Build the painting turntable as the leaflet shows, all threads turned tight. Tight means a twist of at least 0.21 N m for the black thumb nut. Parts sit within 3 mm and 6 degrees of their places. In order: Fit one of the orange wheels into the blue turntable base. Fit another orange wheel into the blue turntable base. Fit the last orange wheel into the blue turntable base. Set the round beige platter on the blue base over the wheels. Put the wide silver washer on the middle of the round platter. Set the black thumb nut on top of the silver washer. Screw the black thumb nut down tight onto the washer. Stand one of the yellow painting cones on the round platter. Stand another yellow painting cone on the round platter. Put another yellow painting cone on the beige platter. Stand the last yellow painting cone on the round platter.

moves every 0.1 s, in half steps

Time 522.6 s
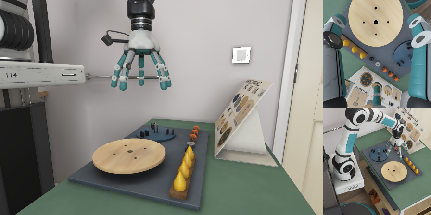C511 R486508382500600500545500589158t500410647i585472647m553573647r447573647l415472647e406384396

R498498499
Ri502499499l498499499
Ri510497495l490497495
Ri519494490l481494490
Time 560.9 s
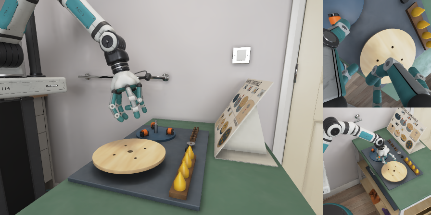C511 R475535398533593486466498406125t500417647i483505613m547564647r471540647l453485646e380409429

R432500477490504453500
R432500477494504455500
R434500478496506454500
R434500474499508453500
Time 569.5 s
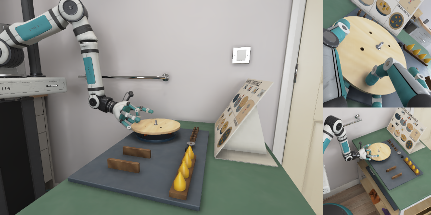C511 R479553443591531472463530412117t500417647i483505613m547564647r477529651l464489650e403433457

hold
Ri501502499r494508500l491497500
Rr496505500l494498500
Rr499501500l499500500
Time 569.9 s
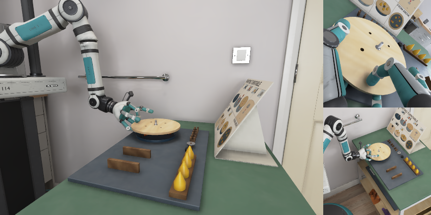C511 R479553443591531472463530412123t500417647i484507613m547564647r471538651l455486650e403433457

Ri499500499r501499500
Ri498499499l502501500
Ri497498499
Ri496498499r501499500
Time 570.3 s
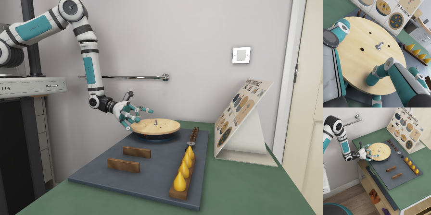C511 R479553443591531472463530412123t500417647i483505613m547564647r472537651l455486651e403434457

hold
hold
Ri500501499
Ri502502499
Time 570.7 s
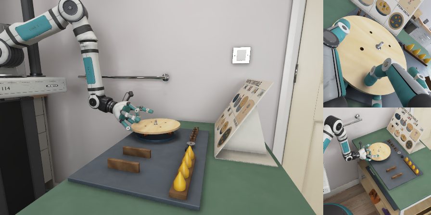C511 R479553443591531472463530412122t500417647i481504613m547564647r472536651l456486651e403434457

R495498501i504504500
R484496504i505503500
R467494509
R451494513i501500500
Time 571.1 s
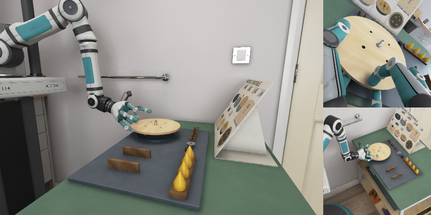C511 R476553444591531472463530412122t500417647i486508612m547564647r472536651l456486651e402433458

R443496516i498498500r499502498l499499498
R438496515r498504498l497498498
R445486515i497498500r498505498l496498498
R465466510r499503498l498499498
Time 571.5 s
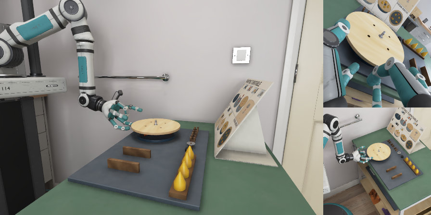C511 R464551448591531472463530412124t500417647i484506613m547564647r471539649l454485649e400430463

R484442504r500500498
R494424499
R497422498
R497438498
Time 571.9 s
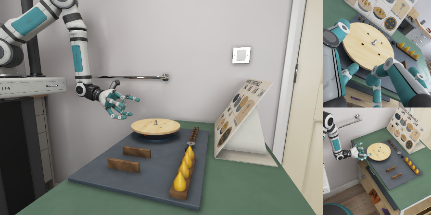C511 R462537448591531472463530412124t500417647i483505613m547564647r471539647l453485647e389417461

R498460499
hold
hold
R498498499
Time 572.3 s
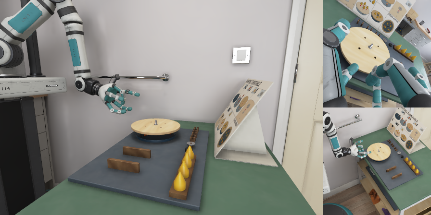C511 R462533449591531472463530412124t500417647i483505613m547564647r471539647l453485647e385413460

hold
Ri502500504r500501500l498499500
Rt500498500i520494523m502502500r495508502l488496501
Rt500496501i571477540m504505501r486520503l467489501
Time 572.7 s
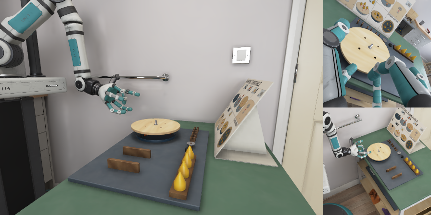C511 R462532449591531472463530412130t500416647i493502628m548566647r468544648l446482648e385413460

Rt500495501i608465522m505507500r482524501l451484492
Rt500495500i601467496m504506500r484522498l455485486
Rr488516496l472491486
Rt500498499l487496491
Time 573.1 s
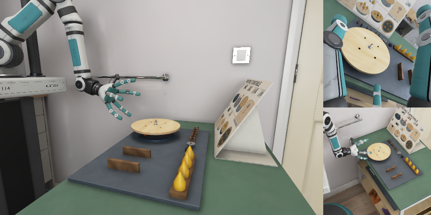C511 R462532449591531472463530412158t500410647i601467638m553573647r449570647l397466637e385413460

Ri512496491l490497492
Ri508497494r499502500
R499498497498498503500t500506500i507498494m498497500r502498500l494498495
R506498494496496511500t500510500m496495500r505494500
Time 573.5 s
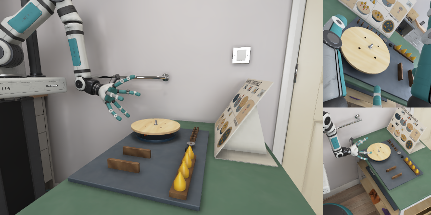C511 R462533448591533473463528411158t500414647i611464630m552571647r448571647l388464630e385413460

R514500487491492520500t500512500m495493500r506492500
R525502480486484533500t500510500m494492500r506492500
R531502474482478540500t500507500m494492500r506492500
R532500472478472543500t500505500m494491500r506491500
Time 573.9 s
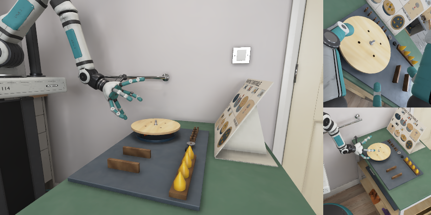C511 R468534444583551479470509405133t500426647i612464629m544561647r456560647l387463629e380408453

R534500473478466543500t500504500m494492500r506491500
R534500473478462543500t500505500m494491500r507491500
R534502473478460543500t500506500m494491500r507491500
R534502473479456541500t500507500m494491500r507491500
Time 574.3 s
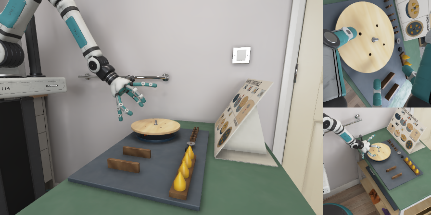C511 R476535439568573490500487401110t500433647i612464629m537550647r464549647l387463629e376405445

R534504473480450539500t500508500m494491500r507491500
R535504474478446538500t500508500m493491500r507491500
R534504473478446538500t500508500m493491500r507490500
R535502474480442539500t500508500m493491498r507490496
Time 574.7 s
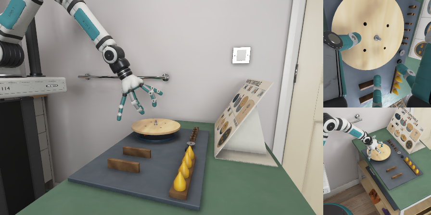C511 R483537433546589500543478413086t500443647i612464629m529540647r473538647l387463629e381408440

R534504473483440538500t500509500m493491494r507490492
R535504474483438538500t500509500m493491490r506491488
R535504474484438537500t500510498m494491488r506492489
R535504476486438536500t500511494m494492491r502497494
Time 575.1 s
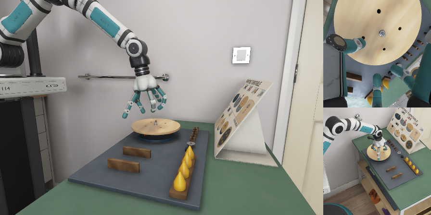C511 R490538427517598503583487445058t500455646i612464629m520527635r481526634l387463629e393419436

R528504479488444532500t500511491m497496496r502497498
R522502482491458525500t500510489m497497499r502497500
R513500489494474515500t500510492
R505498496496488507500t500507498m498497499r502498499l501500501
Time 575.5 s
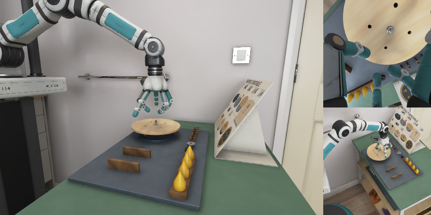C511 R495539424500600500596500471043t500469634i612464629m517523633r483523633l387463629e402432435

Rt500497503m500499500r501499500l500500501
Rt500498499
Rt500502497
Rt500503497m499498499r501498499 B502500500
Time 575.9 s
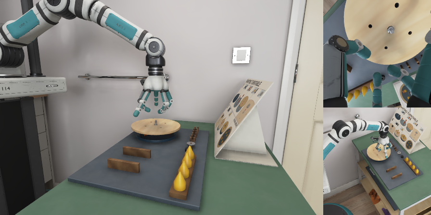C511 R495539424500600500596500471041t500470633i612464629m517522633r484523633l388464630e403432435

Rt500507496i498500502m496494496r504494496l502501502 B509499500
Rt500502500i501500500m500501500r499500500l498500498 B521497500
Ri501500500m501502501 B532495500
Rr498503502 B539495499
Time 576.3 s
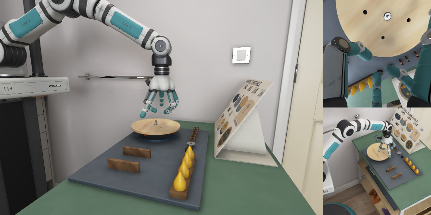C511 R503539418500600499596500471038t500472633i613463629m516522632r484521632l389464631e409433431

Rl497499497 B541495499
B537495499
B530495500
B519497500
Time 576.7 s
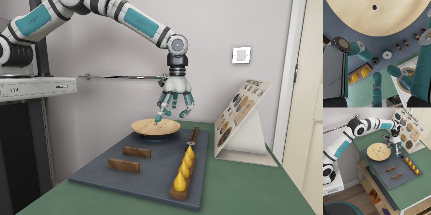C511 R515540409500600500596500471039t500472633i613464629m516522632r484522633l388464630e422432422

hold
hold
hold
hold
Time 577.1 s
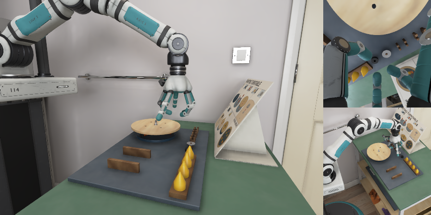C511 R515539410500600499596500471039t500472633i613464629m516522632r484522633l388464630e424432421

hold
hold
hold
hold
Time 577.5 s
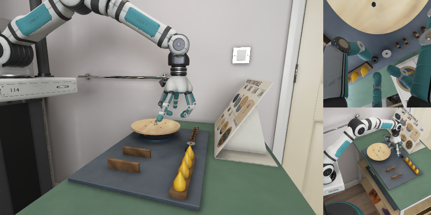C511 R516539409500600500596500471039t500472633i613464629m516522632r484522633l388464630e424432421

R506488497
R517480494
R536486489
R550502485
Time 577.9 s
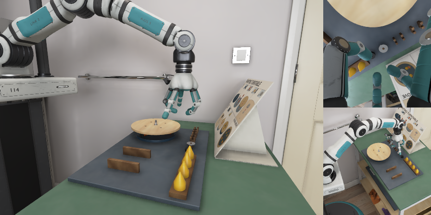C511 R522537408500600500596500471039t500472633i613464629m516522632r484522633l388464630e426436420

R547534486
R535560490
R519574495
R506574497
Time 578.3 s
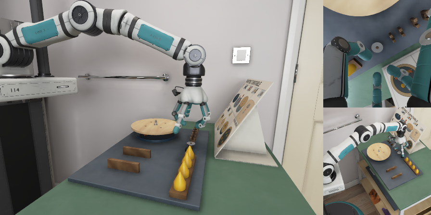C511 R529550406499600500596500471039t500472633i613464629m516522632r484522633l388464630e433452419

R498560499
R498538499
R498516499
hold
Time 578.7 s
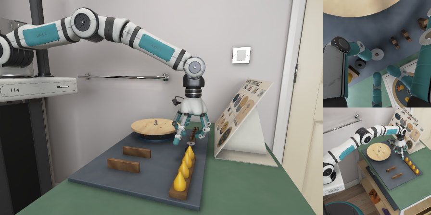C511 R529558406500600500596500471039t500472633i613464629m516522632r484522633l388464630e434458418

R496498500
hold
hold
R498506499
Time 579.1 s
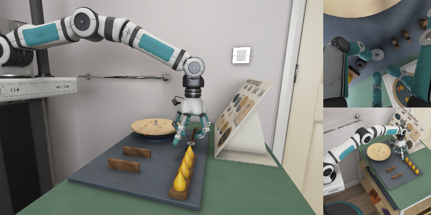C511 R529558406500600500596500471039t500472633i613464629m516522632r484522633l388464630e434458418

R498518499
R497526498502498501500
R496526500
R496524500
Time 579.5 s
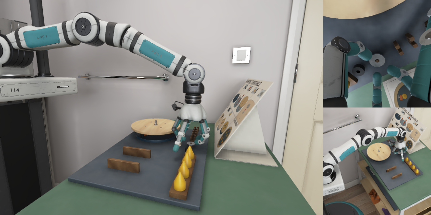C511 R529564406499600500596501471039t500472633i613464629m516522632r484522633l388464630e435462418

R497516501
R498508499
hold
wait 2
Rt500504500m498497500r502497500l499499499
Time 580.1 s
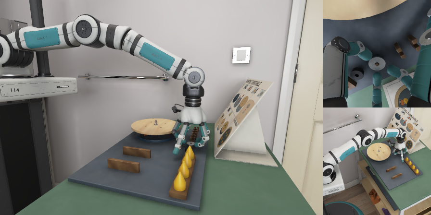C511 R529566406500600500596500471039t500472633i613464629m516522632r484522633l388464630e436463418

Rt500508500m496495500r504494500
Rt500505500m494492500r503496500
Rt500505500m497496500r503496500
Rt500504500m497496500r503496500
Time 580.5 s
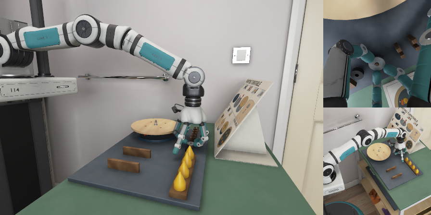C511 R529566406500600500596500471026t500479633i613464629m512517633r487517633l388463630e436463418

Rt500501499m499499499r501499499
Rt500502497i497501502m498497497r502498497l502501502
Ri494502505l505502505
R496494500t500502498i494502505m499498498r501499498l506502505
